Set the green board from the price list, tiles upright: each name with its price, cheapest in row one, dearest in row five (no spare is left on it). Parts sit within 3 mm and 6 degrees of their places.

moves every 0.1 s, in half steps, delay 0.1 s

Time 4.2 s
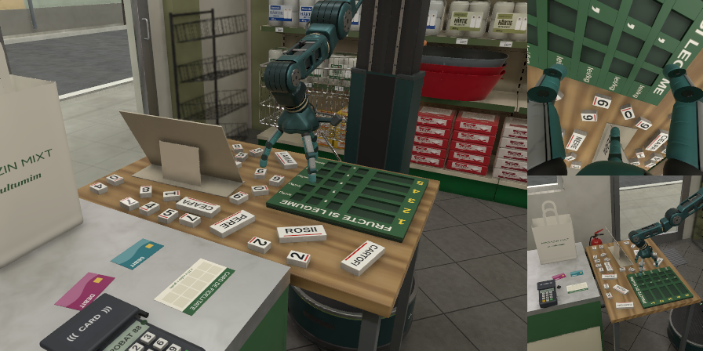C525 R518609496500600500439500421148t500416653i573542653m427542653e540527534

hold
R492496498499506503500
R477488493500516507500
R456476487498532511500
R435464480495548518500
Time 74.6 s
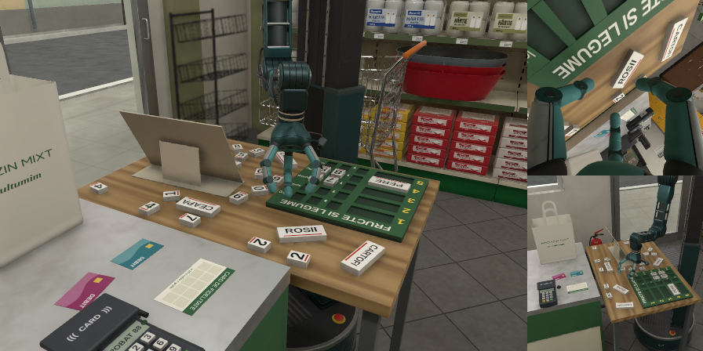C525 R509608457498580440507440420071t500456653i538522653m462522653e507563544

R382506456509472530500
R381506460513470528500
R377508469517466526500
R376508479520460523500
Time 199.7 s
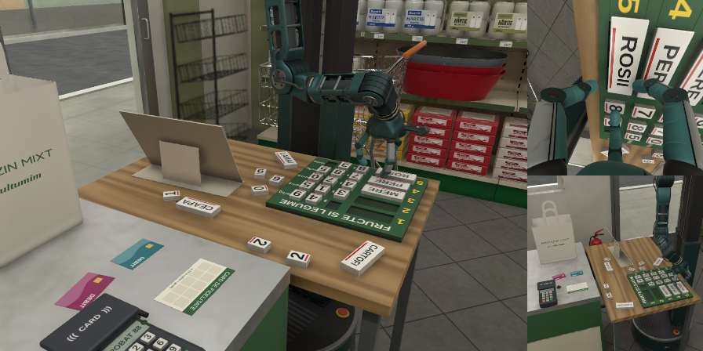C525 R575617513498599515420508440060t500462653i533519652m467519653e515564540

R500494500
R499488498
R499486498
R500488500
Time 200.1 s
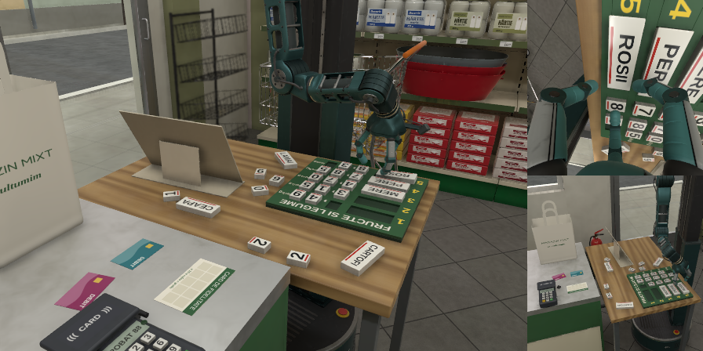C525 R575615514498599515421508440060t500462653i533519652m467519653e515564540

hold
R500496500
hold
hold
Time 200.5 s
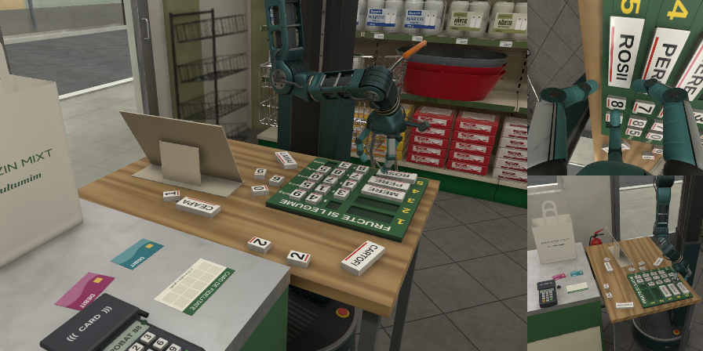C525 R575613514498599515421508440060t500462653i533519652m467519653e515564540

hold
R482500495500504500500t500501500i499499500m501500500
R459502490497508500500
R429502482494516499500
R405502476493522500500
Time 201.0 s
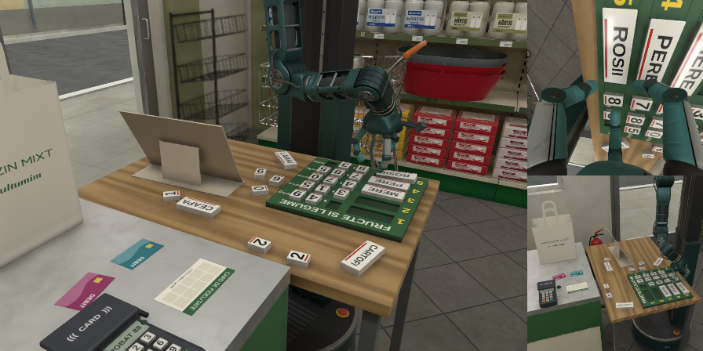C525 R571614513499599515419508442059t500463653i533519652m467519653e513564542

R388502473494530502500
R383502472495536503500
R383500472496540505500
R383502472495544506500
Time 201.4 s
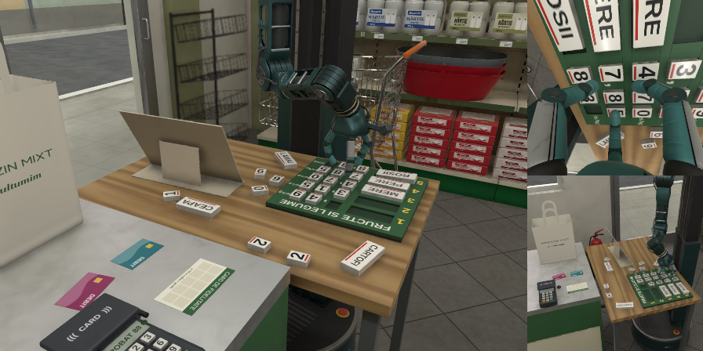C525 R549614507501599511408506460058t500463653i532519652m468519653e504564553

R384502474495546506500
R382502475495548506500
R382502475496548508500
R384504474495548506500
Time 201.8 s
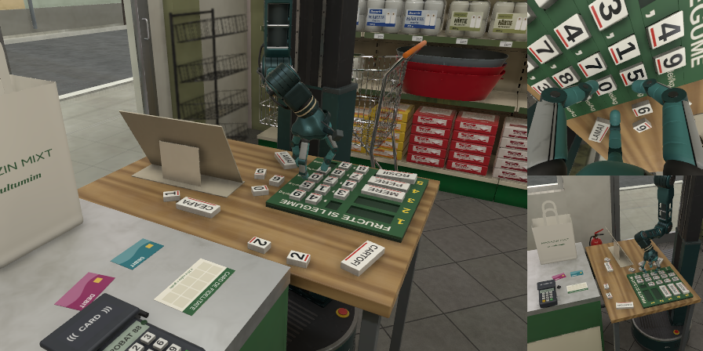C525 R524614501502600507400502493058t500463653i532519652m468519653e507563562

R388502476493542507500
R397504479492536506500
R424508485493526505500
R454510490497514502500
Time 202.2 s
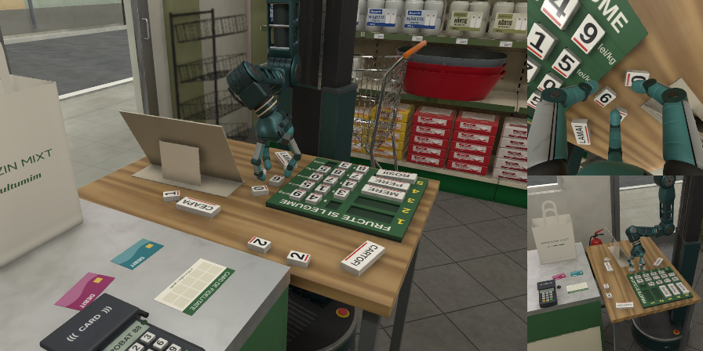C525 R501615496501600502403500524058t500463653i532519652m468519653e512564559

R479510495498506501500
R493508497
hold
hold
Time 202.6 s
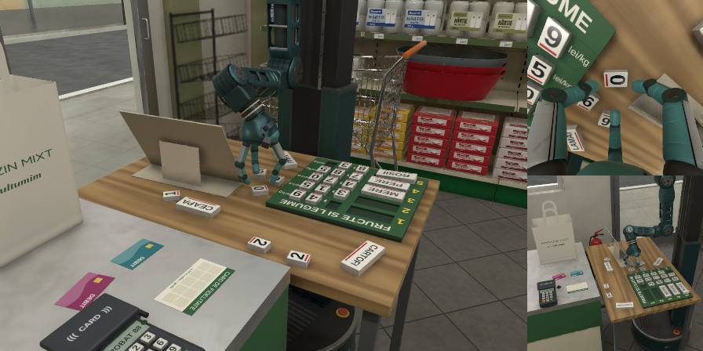C525 R495617495500600500405500530058t500463653i532519652m468519653e512564557

hold
R499512498498498501500
R498524497498496501500
R498526497
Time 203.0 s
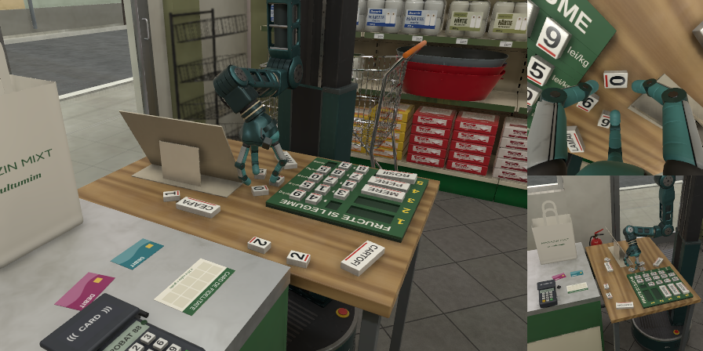C525 R495618495500600500405500530058t500463653i532519652m468519653e512564557

R499520498
R500514500
R500508500
hold
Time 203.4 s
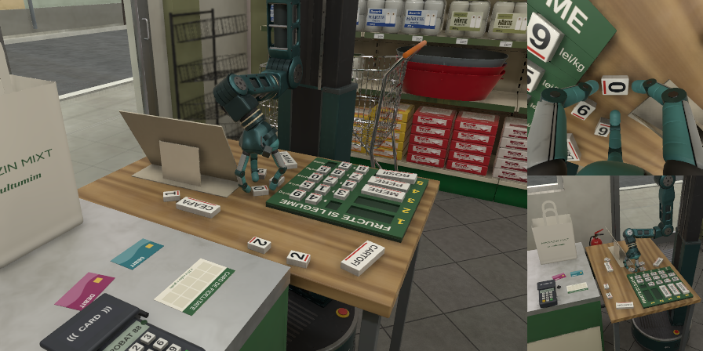C525 R494622495500600500404500529058t500463653i532519652m468519653e512564556

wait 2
Rt500507500i496498501m504498500
hold
Rt500506500i496498500
Ri496497500
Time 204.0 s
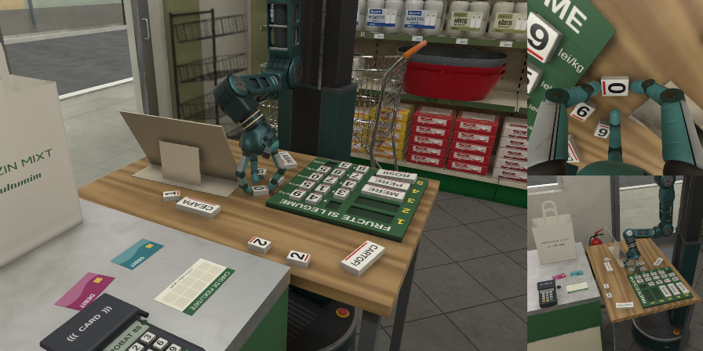C525 R494623494500600500404500529051t500468653i530517653m470517653e512564556

Ri495497499
Rt500502499i494497499
Rt500504499i494496498
Ri493496498
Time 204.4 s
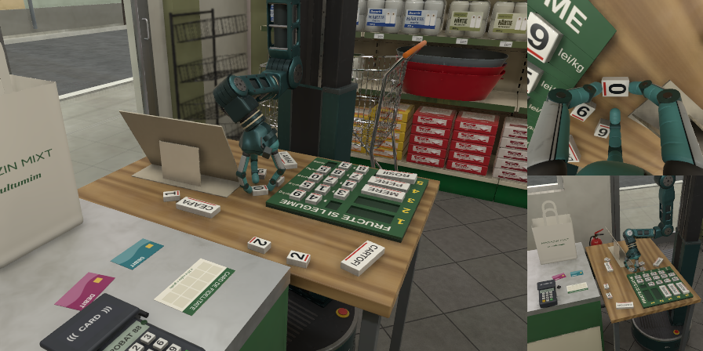C525 R494623495500600500404500529047t500469653i527516653m471517653e512564556

Rt500506499
Rt500507498
Ri493496498
hold
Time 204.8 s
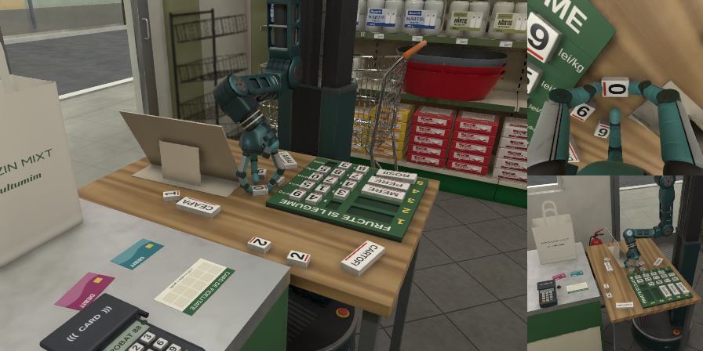C525 R494623495500600500404500529046t500470653i526515653m471517653e512564556

R500498500
R502482499
R507466503500498500500
R526456513502490503500
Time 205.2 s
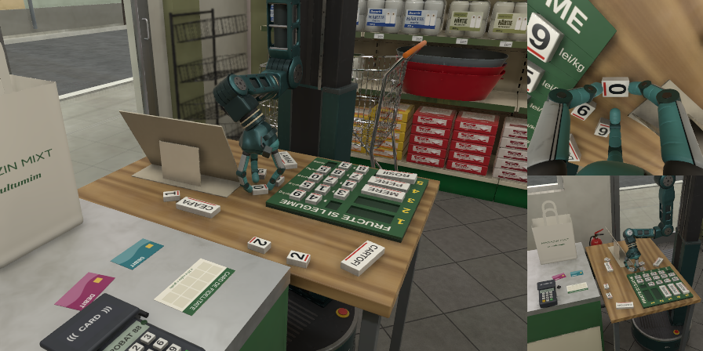C525 R494621494500600500404500529046t500471653i527515653m471517653e512564557

R550456526506478508500
R573468542509466509500
R588482553512456506500
R596492560513450505500
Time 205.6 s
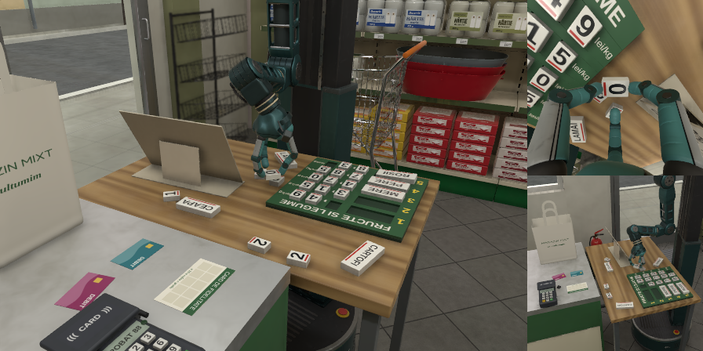C525 R504613500495600503401494514046t500471653i527515653m471517653e512563562

R594498564510450503500
R589502572503450498500
R585502577499452491500
R582502579495456486500
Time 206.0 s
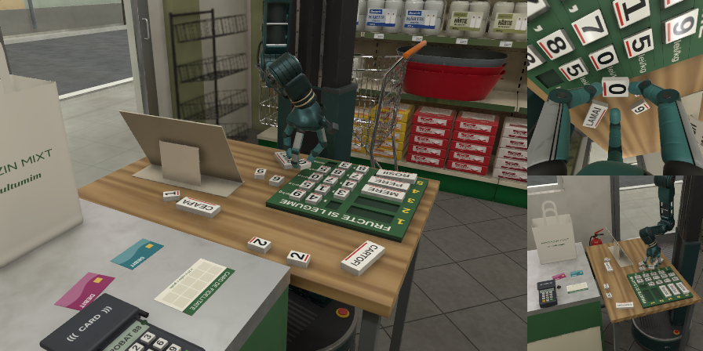C525 R524612513489599506403491477046t500471653i527515653m471517653e504561571

R574506575494462485500
R557510560497472485500
R539516541499482488500
R522518521500490493500
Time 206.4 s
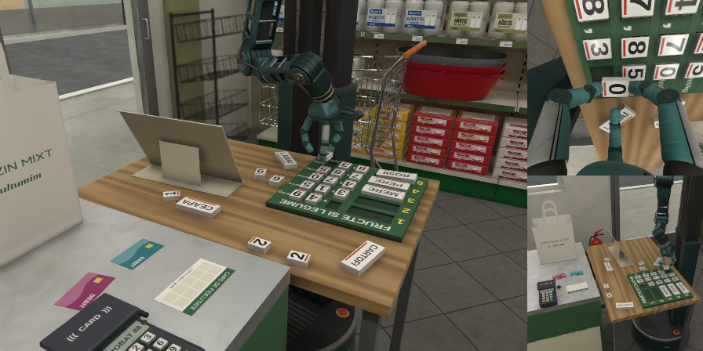C525 R539613529497600500413497451046t500471653i527515653m471517653e489558575

R509516506
R503510500
R502506499
hold
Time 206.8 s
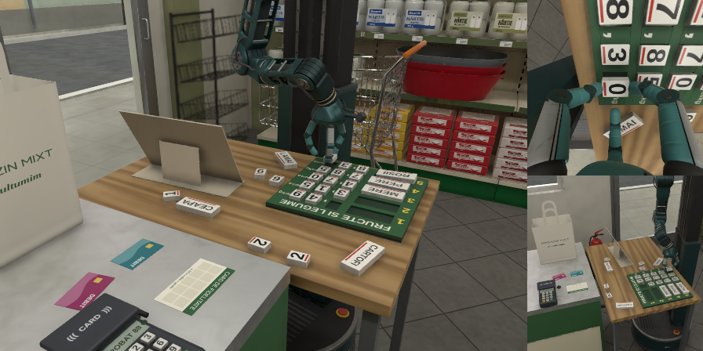C525 R542616531499600500415500447046t500471653i527515653m471517653e486558574

hold
hold
R503508500
R504516499500502500500
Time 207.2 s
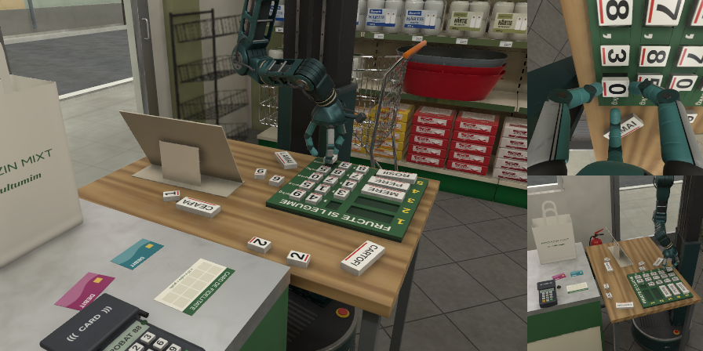C525 R542617531500600500415500447046t500471653i527515653m471517653e486558574

R503518500
R502514499499500498500
R500510500
hold
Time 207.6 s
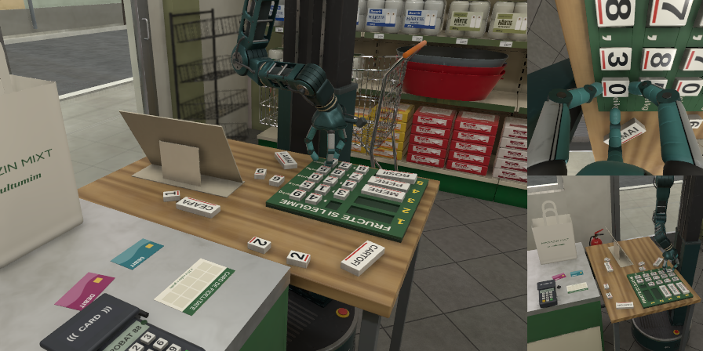C525 R543620531500600500415500448046t500471653i527515653m471517653e486558574

R500502500
Rt500500499i493496498
Ri495497499
Rt500501499
Ri497498499
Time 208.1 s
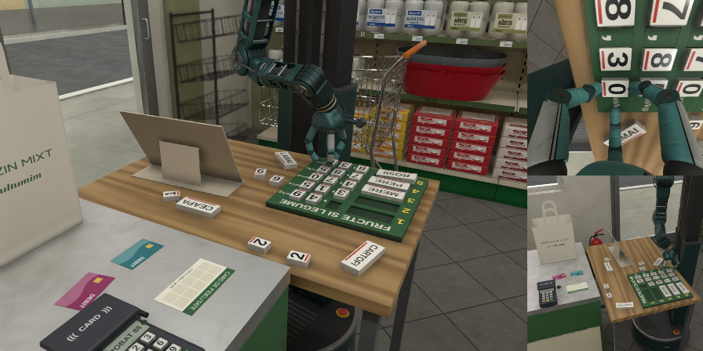C525 R543620531500600500415500448046t500469652i526515653m471516653e486558574

Rt500501500i499499500
Rt500499500i501500500
Ri501501500m499501500
Rt500498500i502501500m498501500
Rt500498500i503502500m497502500
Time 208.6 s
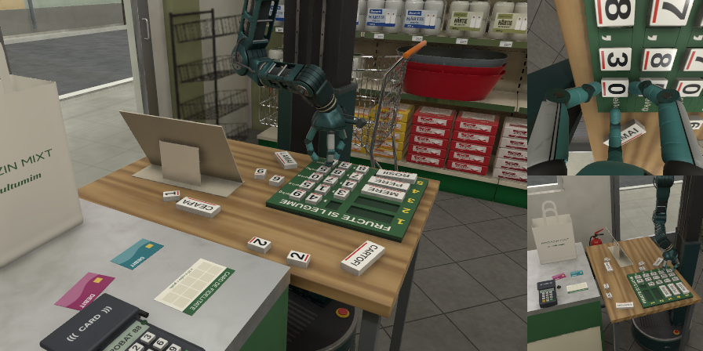C525 R543620531500600500415500448048t500468652i527516653m471516653e486558574

R501500502t500497500i504502500m495503500
Ri504502500m495503500
Ri504502500
Rt500499500m499501500
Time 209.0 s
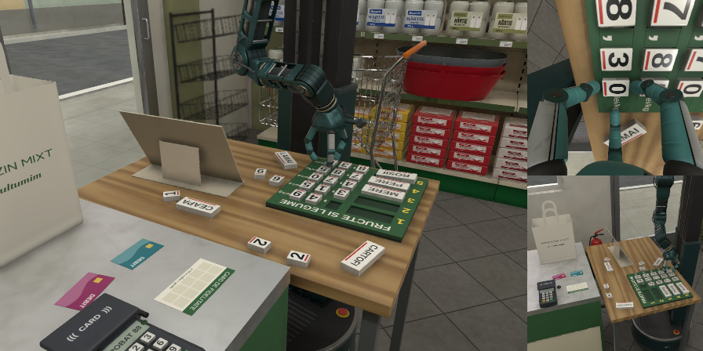C525 R543620531500600500415500448055t500465653i530517653m467519652e486558574

hold
Rm501500500
Ri503502501
R502494499
R503486500
R503482505m501499500
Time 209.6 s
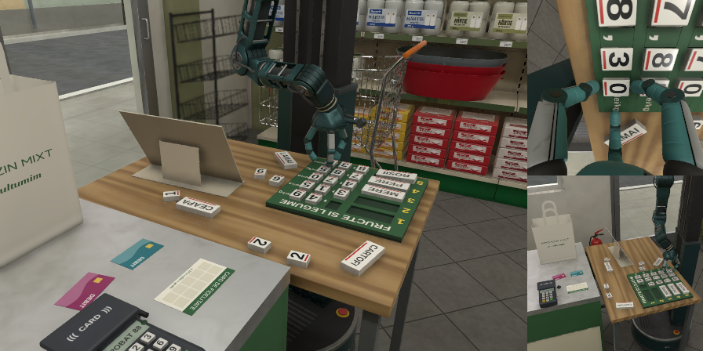C525 R543620532500600500415500448057t500464653i531518653m467519652e486558574

R503484508i501500500m502499500
R497484500501506502500
R486482483503514505500i499499499
R467486457505530507500
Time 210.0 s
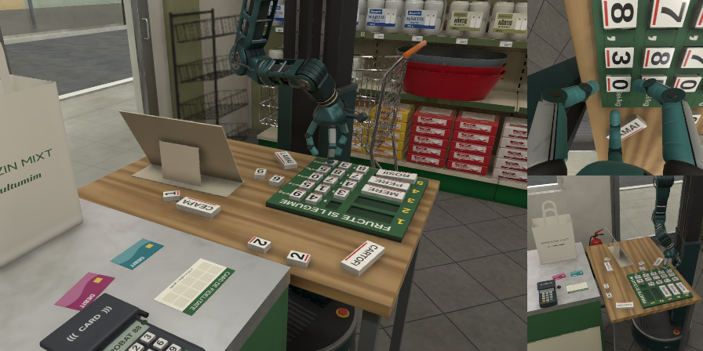C525 R543616532500600500414500449057t500464653i533519653m468518652e485557574

R452492431504544509500
R438498414504552512500i499500500
R427500407504554512500
R424498405502550510500
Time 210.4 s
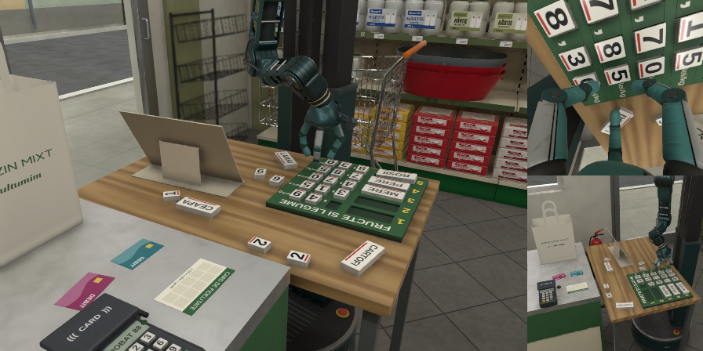C525 R533614519495600504403496476056t500464653i532518652m468518652e497559575

R421498404501546509500
R419500405502542506500
R415500406501536504500
R414500409502530503500
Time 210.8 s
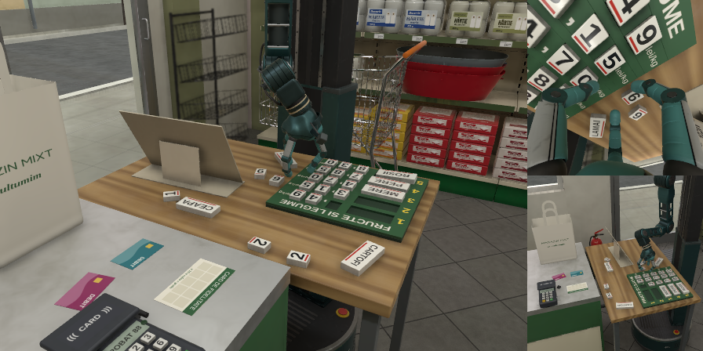C525 R517614500492599509401491510056t500464653i531518652m468518652e508563562

R413500410501526502500
R409500412503522500500
R407500416502520499500
R401500425500518497500
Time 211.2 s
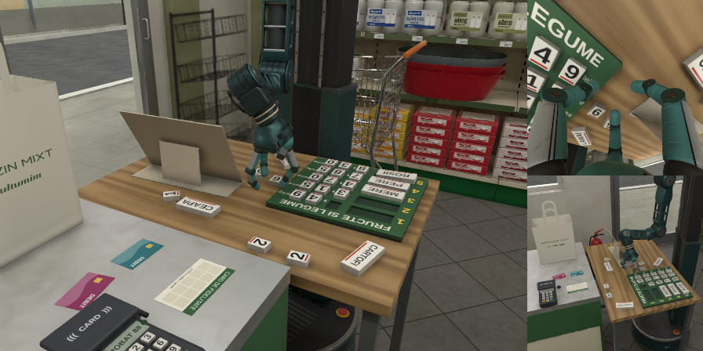C525 R498614481494599513405490530056t500464653i531518652m468518652e505564541

R395502437498518497500
R393502458490516497500
R397504479483514497500
R426508496482510498500
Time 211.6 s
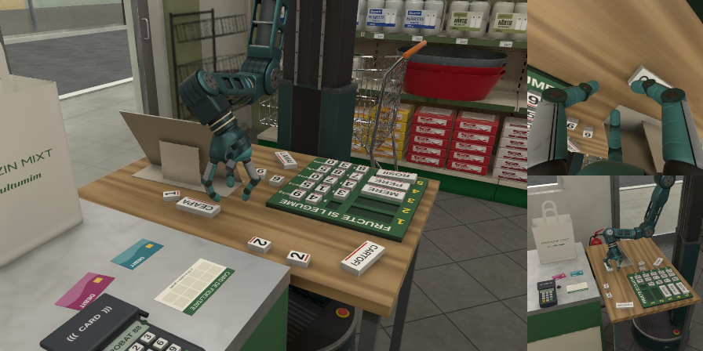C525 R476614467499599512409494542056t500464653i531518652m468518652e494560525

R459510504483504500500
R483510504
R496508501497500502500
hold
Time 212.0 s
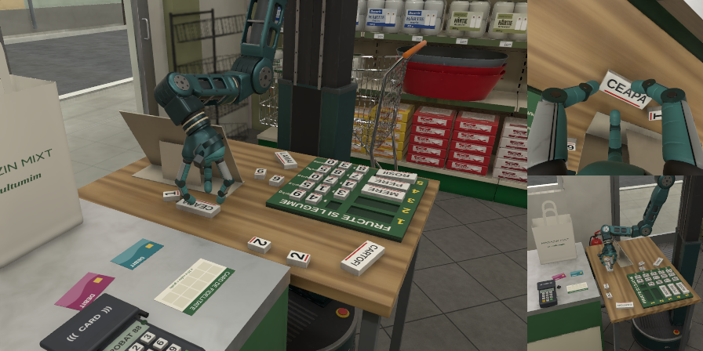C525 R465616467500600500411500546056t500464653i531518652m468518652e490560527

hold
hold
hold
R500512497
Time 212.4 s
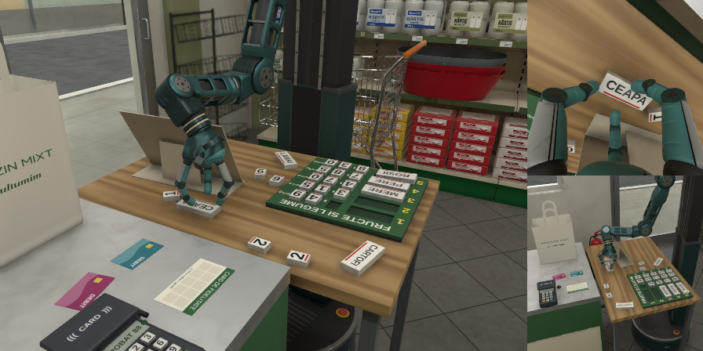C525 R465617466500600500411500546056t500464653i531518652m468518652e490560527

R503524493500498500500
R503526493
R499520496
R499514498
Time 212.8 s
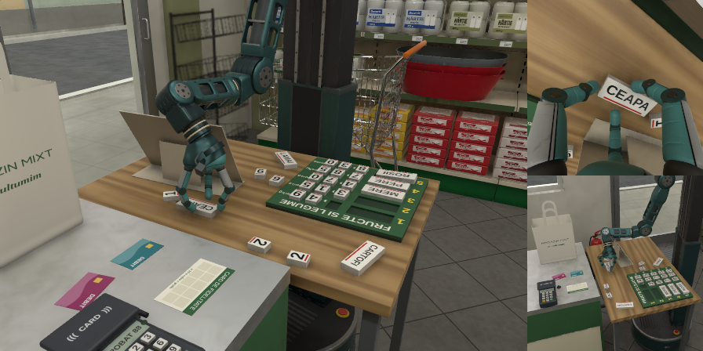C525 R465621466500600500411500546056t500464653i531518652m468518652e490560526

R500508500
hold
hold
hold
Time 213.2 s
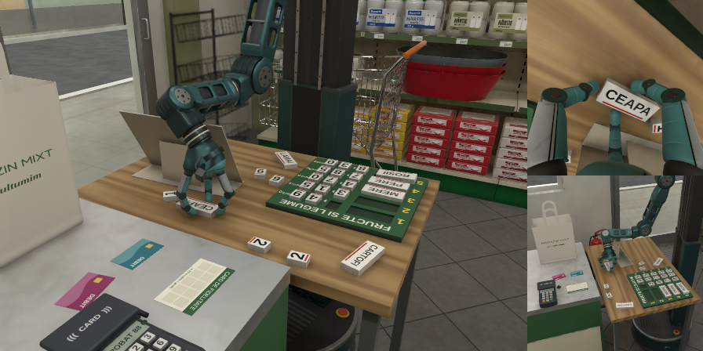C525 R465623465500600500411500546056t500464653i531518652m468518652e490560526

Rt500505500i496498500m504498500
hold
Ri496498500m504498500
Ri497498500m504498500
hold
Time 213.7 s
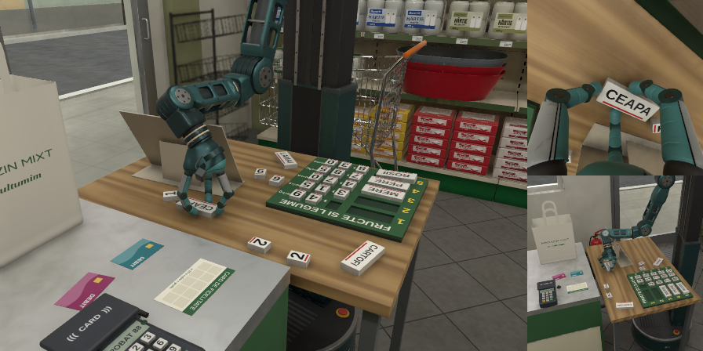C525 R465623465500600500411500546047t500469653i528516653m472516652e490560526

Ri497498500m504498500
Ri495497500m505497500
Ri495497499
Rt500501499i494497498m506497498
Rt500502499
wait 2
R500482500
R506464498500502500500
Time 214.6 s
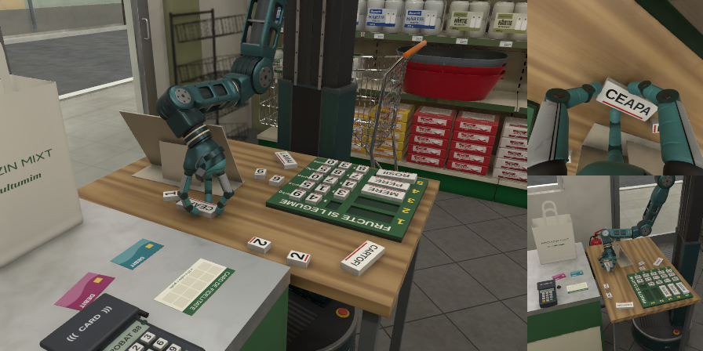C525 R465622465500600500411500546045t500469652i526515653m474515653e490560526

R533456494503506500500
R564456490507508503500
R594466491508506504500
R615478493508502504500
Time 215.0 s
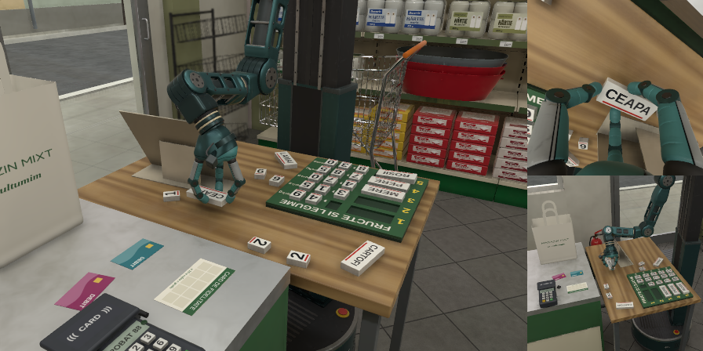C525 R474613464498600503413497549045t500469652i526515653m474515653e493561527

R622490500
R623494502503498500500
R622498503503496500500
R623500505502496499500
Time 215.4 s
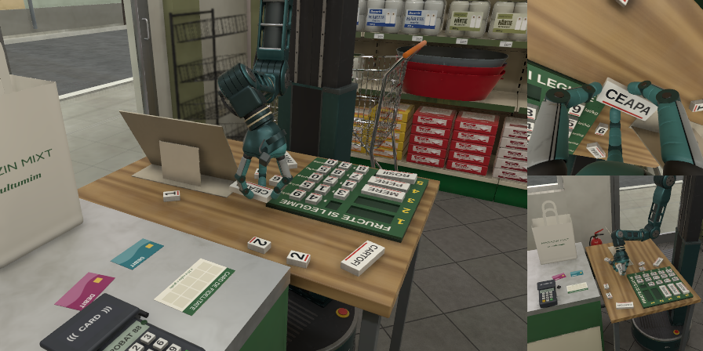C525 R500611464496600507413493549045t500469652i526515653m474515653e502563531

R621502506499496498500
R622500507497494500500
R622500507497494500500
R621500508498494497500
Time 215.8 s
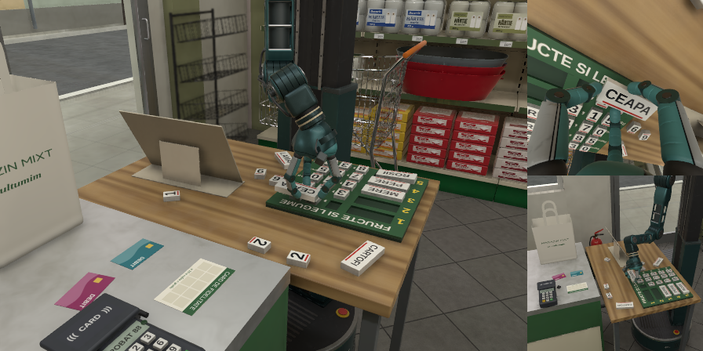C525 R527611465495600506411492545045t500469652i526515653m474515653e507563534

R621502508497496495500
R621502508494498495500
R618504508494500495500
R611506508494502495500
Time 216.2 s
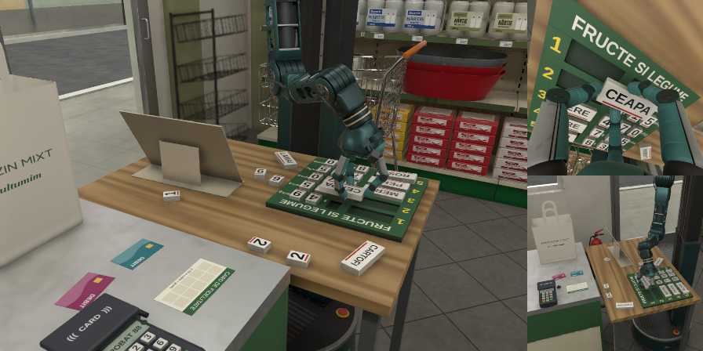C525 R553612467497600503410496543045t500469652i526515653m474515653e512563533

R589512509494506495500
R564514504497508495500
R533516501498506497500
R510514500
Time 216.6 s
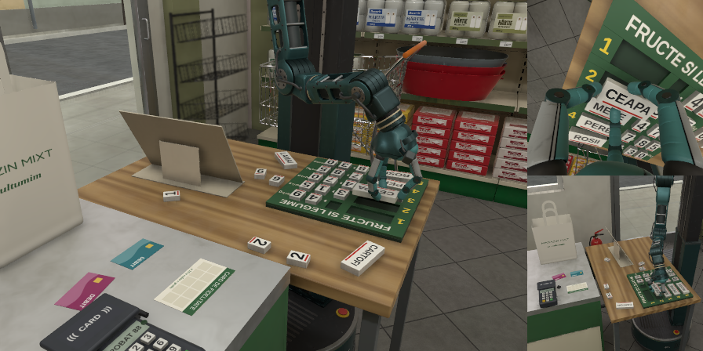C525 R570614468499600500412499547045t500469652i526515653m474515653e518562531

R500512500499502498500
R499506498
hold
hold
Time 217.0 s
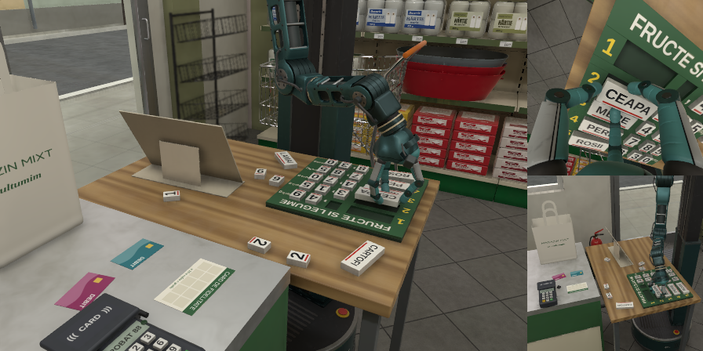C525 R571616468500600500412500548045t500469652i526515653m474515653e518562532

R498500501
hold
R498502501
R500508500
R500514500
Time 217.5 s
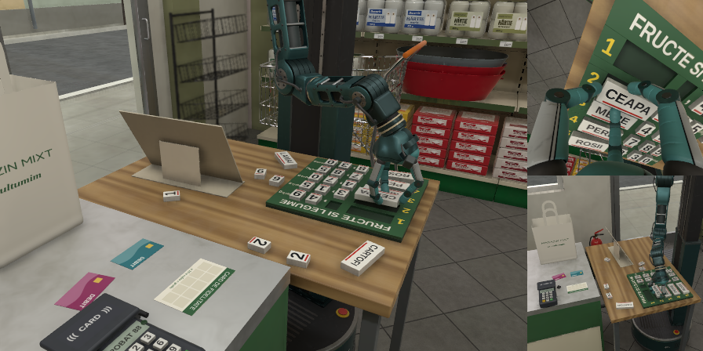C525 R570617468500600499412500548045t500469652i526515653m474515653e518562532

R499516498
R499514498
R500510500
R501506502
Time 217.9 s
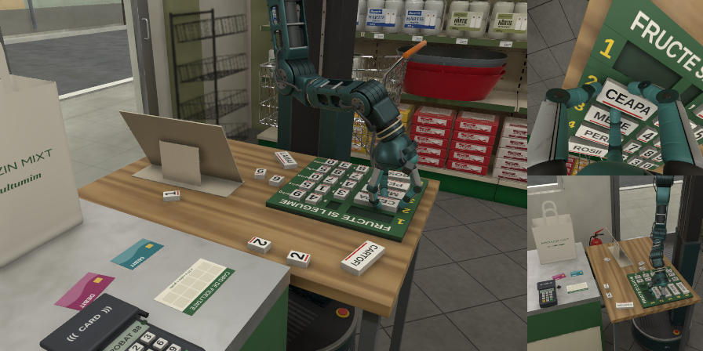C525 R570620468500600500412500548045t500469652i526515653m474515653e518562532

Rt500500501i499499499m501499499
R500502500i498499499
hold
R500502500t500501500m501499500
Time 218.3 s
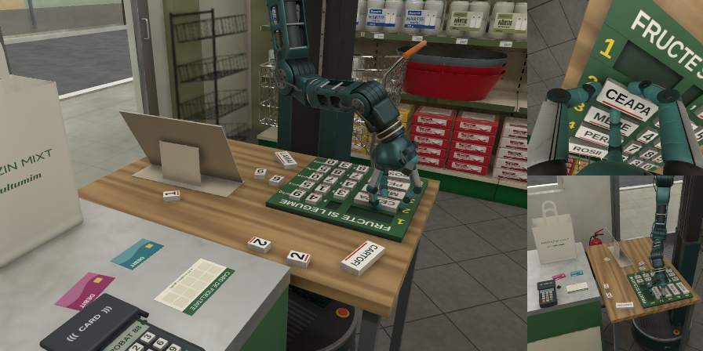C525 R570620468500600500412500548046t500468653i527515653m473515652e518562532

Ri498499500
Ri499500500m501500500
R500502500t500499500i501500500m499500500
R500502497t500498500i501501500m499501500
R500500497t500497500i502501500m498501500
R499494498t500497500i503502500m497501500
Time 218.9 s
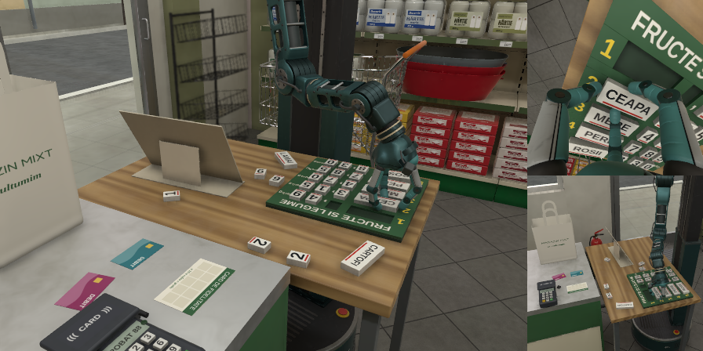C525 R571620468500600500412500548047t500468653i527516653m472516652e518562532

R499488498t500496500i504502500m496502500
R498484494m498501500
R493482490t500499500
R486480488500498500500
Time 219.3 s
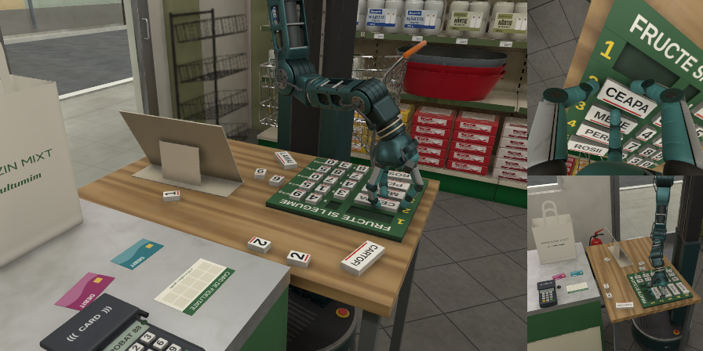C525 R570618467500600500412500548055t500463653i531518653m469518652e518562531

R474482484
R448488471501500502500t500501499
R421494457502502503500
R403498448502504503500
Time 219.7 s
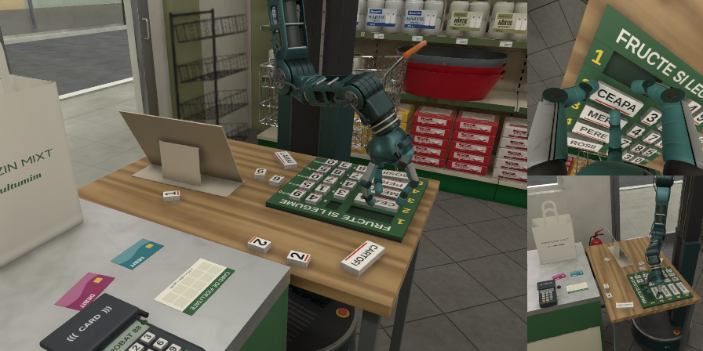C525 R564615463500600500412500547056t500464653i531518653m469518653e517562530

R392500444501506502500
R389502443501506502500
R391500445500506503500
R389500446500506503500
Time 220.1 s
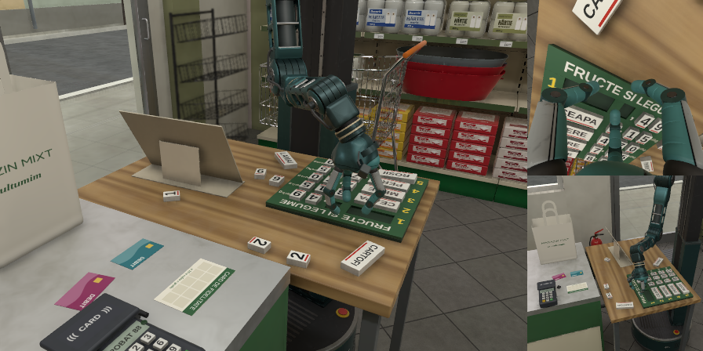C525 R542615452499600501414498551055t500464652i531518653m469518653e512561524

R389500446498506501500
R389500446
R390500447498502501500
R392500451
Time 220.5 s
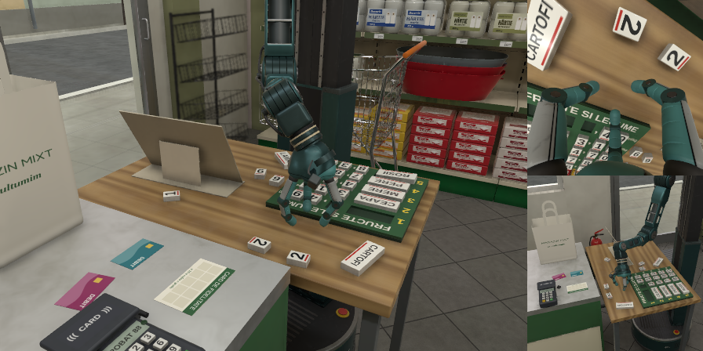C525 R518615440499600501416498554055t500464652i531518653m469518653e506558515

R404502457499498498500
R429506469499496498500
R457510481499496498500
R483510493500496500500
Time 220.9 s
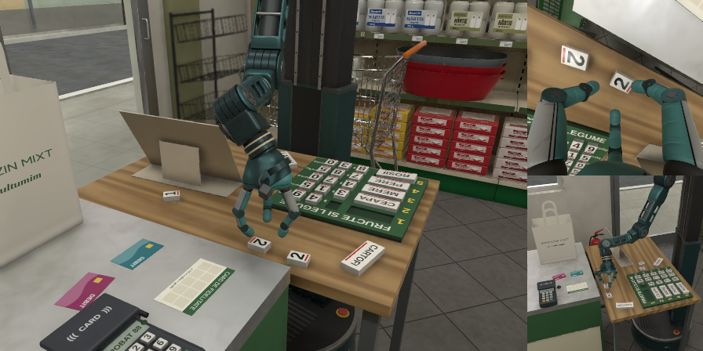C525 R498615431500600500415500553055t500464652i531518653m469518653e497552505

R496508498
hold
hold
R500500500
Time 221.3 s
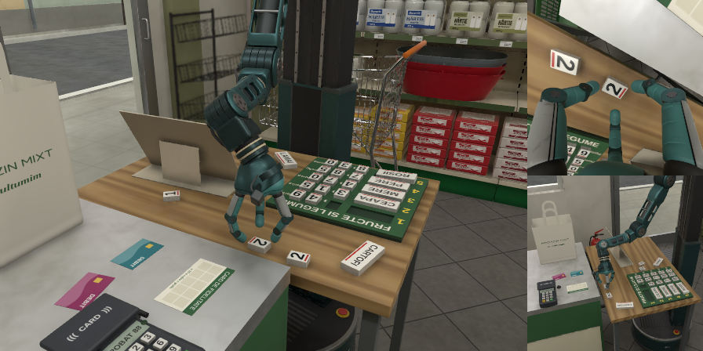C525 R496617430500600500414500551055t500464652i531518653m469518653e496551503

hold
Rt500502500i497498500m502499500
R503502498t500504500i495497500m504497500
R505508497t500504500
R505514497500498500500t500501500i498499499m502499499
